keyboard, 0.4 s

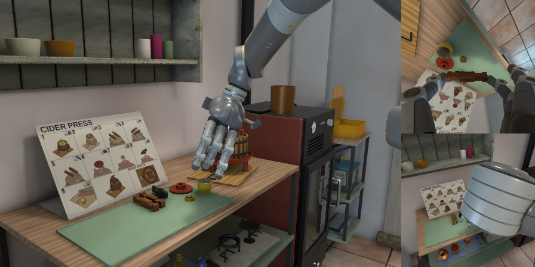R 13 245 858, -41 91 -5, 8 -2 -100, 86, tips 0 -58 176, 30 95 176, 0 52 178, -30 95 176. Camera 381, 0 20 98, 100 0 0

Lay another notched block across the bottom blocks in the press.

> d49 r28 w77 e7 j1 x15
